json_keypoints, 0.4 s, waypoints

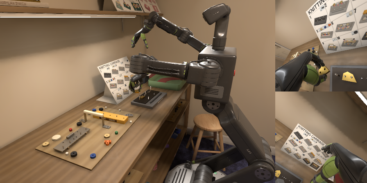R 563 -179 385, 0 0 -100, 100 0 0, 96, tips 15 -12 123, 21 106 124, 4 106 125, -13 107 122, -28 104 102. L 502 7 119, 0 0 -100, -88 -48 0, 23, tips 15 -26 124, 24 -64 125, 6 -65 126, -10 -43 56, -22 -42 51. Base. Camera -33 1055 574, 42 -83 -37, -90 -44 -1
{"right": {"points": [563.3, -178.7, 504.9, 505.1, -178.6, 385.0, 621.1, -178.7, 384.8], "thumb": [14.9, -12.0, 123.1], "index": [21.1, 105.6, 124.2], "middle": [3.9, 106.3, 125.3], "ring": [-12.6, 106.7, 121.6], "little": [-28.2, 104.4, 102.2]}, "left": {"points": [502.9, 6.4, 238.6, 483.4, -3.9, 118.7, 521.5, 16.9, 118.5], "thumb": [14.9, -26.2, 124.5], "index": [23.7, -63.9, 125.3], "middle": [6.2, -65.0, 125.7], "ring": [-10.0, -42.5, 56.1], "little": [-21.8, -41.7, 50.6]}, "base": [0.0, 0.0, 0.000]}

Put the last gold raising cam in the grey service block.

{"right": {"points": [563.0, -179.0, 504.8, 504.8, -179.0, 384.9, 620.8, -179.0, 384.7]}, "left": {"points": [493.4, -138.8, 239.7, 479.9, -139.8, 119.6, 508.6, -138.5, 119.8], "thumb": [15.9, -44.4, 119.7], "index": [22.9, -55.7, 122.6], "middle": [5.5, -56.0, 122.4], "ring": [-10.5, -42.1, 56.7], "little": [-21.0, -40.9, 51.3]}, "base": [-0.2, 0.1, 0.000]}
